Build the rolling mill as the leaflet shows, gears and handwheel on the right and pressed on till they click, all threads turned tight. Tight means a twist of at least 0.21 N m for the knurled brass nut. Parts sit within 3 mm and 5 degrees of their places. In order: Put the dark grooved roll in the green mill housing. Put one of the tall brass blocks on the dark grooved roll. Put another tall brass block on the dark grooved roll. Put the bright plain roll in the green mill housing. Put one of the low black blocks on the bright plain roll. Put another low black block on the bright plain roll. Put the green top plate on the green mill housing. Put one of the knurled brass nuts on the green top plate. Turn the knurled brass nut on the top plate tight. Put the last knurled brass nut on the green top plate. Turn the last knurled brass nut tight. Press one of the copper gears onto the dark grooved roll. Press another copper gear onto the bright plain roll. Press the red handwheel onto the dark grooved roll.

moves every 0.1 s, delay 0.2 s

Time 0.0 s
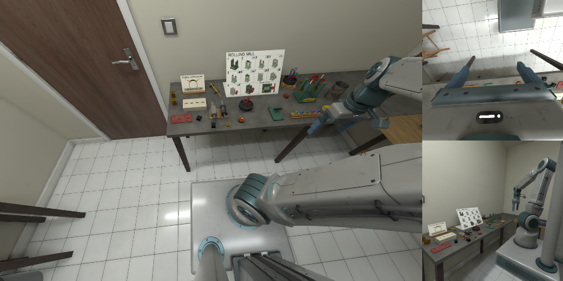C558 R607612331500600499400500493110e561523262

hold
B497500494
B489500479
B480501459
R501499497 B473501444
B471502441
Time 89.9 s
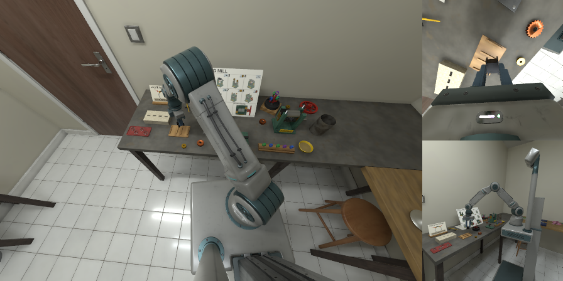C558 R460665387500600500540500408028e490547326

R562478504499522500500
R561481505499521500500e523485494
R563485505499521500500e520488496
R564488505500522499500
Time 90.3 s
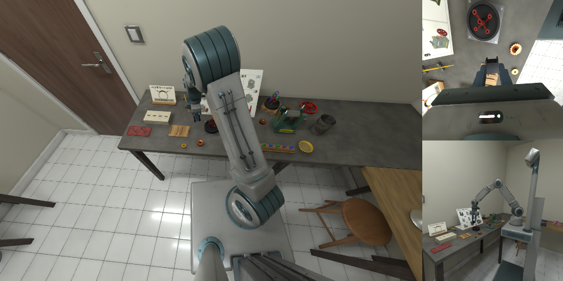C558 R486655389499600500509500400028e502538322

R565491505500522499500
R565492505500522500500
R566493504500522500500
R566493504500522500500
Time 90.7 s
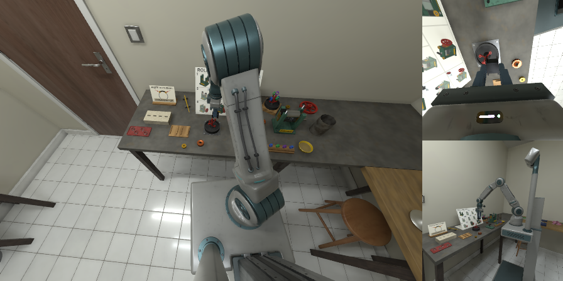C558 R513651391500600500477500403028e511535323

R565493505500522500500
R565493505500522500500e517504511
R566493505500521499500
R565493504499521499500
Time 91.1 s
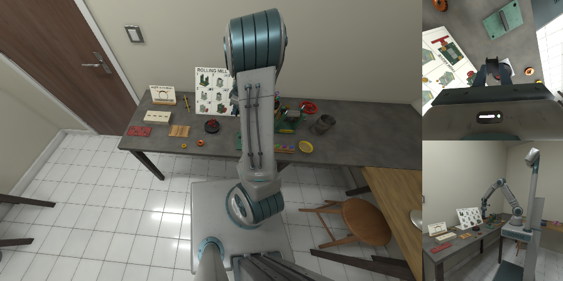C558 R540648393499600500447500415028e520535326

R566493505500522500500
R566493505500522500500
R566493505500522500500
R565493505500522500500e524516519
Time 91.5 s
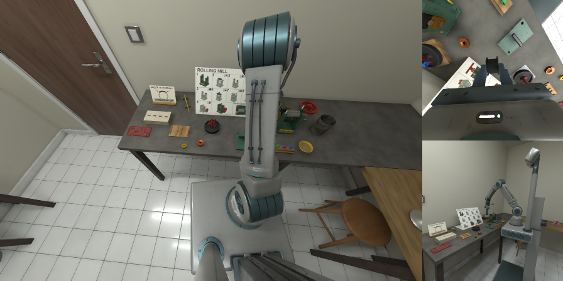C558 R568645394499600500424500436028e530539332

R566493504500522500500e525519519
R565493504500522500500
R565493504500522499500
R565494505500522499500
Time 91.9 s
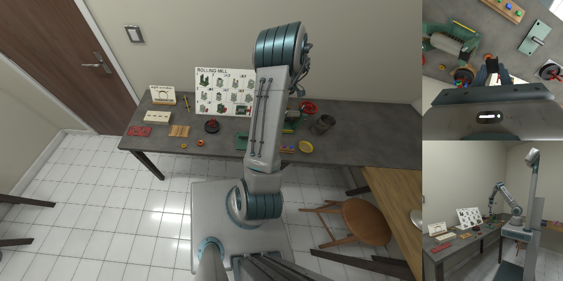C558 R592643396499600500409499459028e538544338

R563495505501521500500
R559498504501519500500
R547502502500516500500
R534505502500512499500
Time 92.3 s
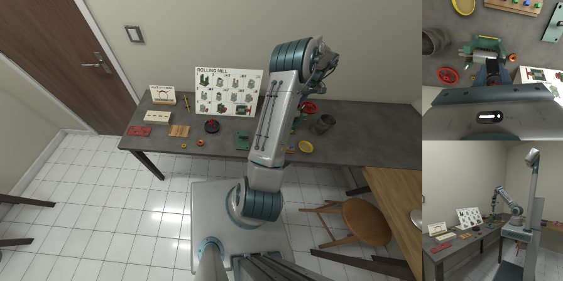C558 R619640398499600500401499490028e553554345

R520507502500507499500
R509507501
Re500505504
R500500500501500500500
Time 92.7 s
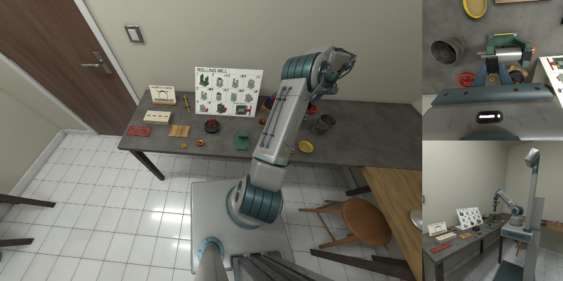C558 R634642398500600500400500508028e564563348

hold
hold
R500500500
hold
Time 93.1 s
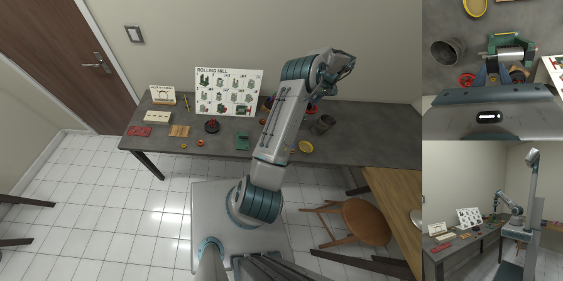C558 R635643398500600500400500508028e565565348

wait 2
R500502500
R500505500499500500500
R500510500
R499514501499501499500
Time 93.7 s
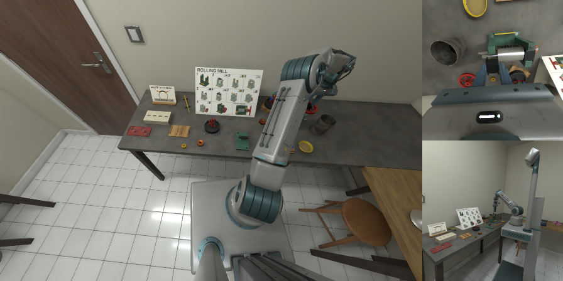C558 R635644399500600500400500508028e565565349

R499516501
R499516501
R500514500
R500513499
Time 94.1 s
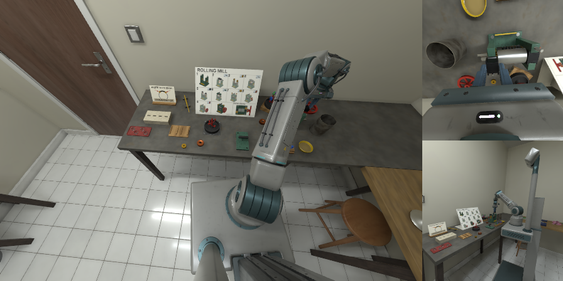C558 R635650399501600499400501509028e565568350

R499511500
R500509500
R500506500
R500504500
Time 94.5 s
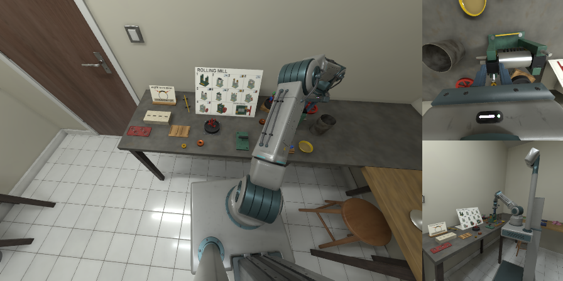C558 R635655399501600499400501509028e565569351

R500502500
hold
hold
R500500500500500500513
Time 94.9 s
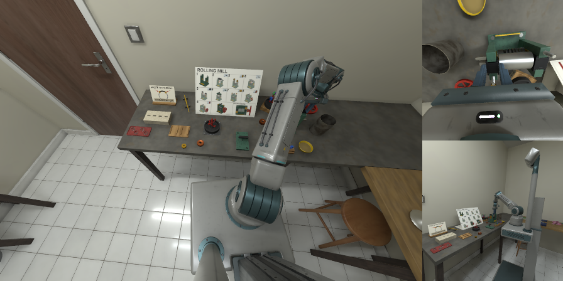C558 R635657399501600499400501509028e565570351

hold
hold
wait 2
R499496500
R497492500500499500500
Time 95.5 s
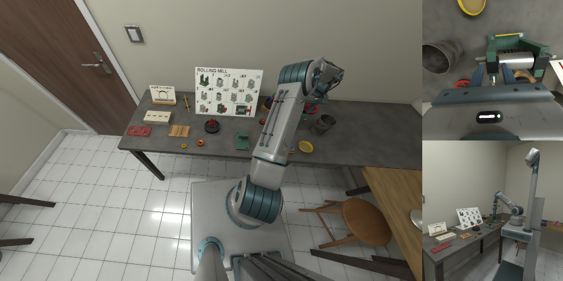C558 R635657399500600499400501509041e565570351

R491486497500495500500
R483481494500491500500
R471476490500485500500
R461475487500480501500e469464485
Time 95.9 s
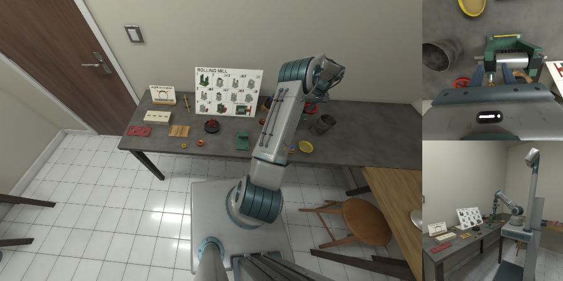C558 R631652397500600499400501503041e562565349

R452477484500475501500
R447483482499472500500
R445492481499471500500
R444502482500471500500
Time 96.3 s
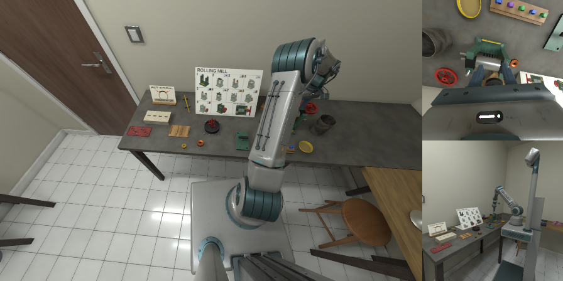C558 R613643391500600499405500469041e549549341

R445514482500470501500
R445523482500470501500e480484482
R446528482500470500500
R445530483500471500500
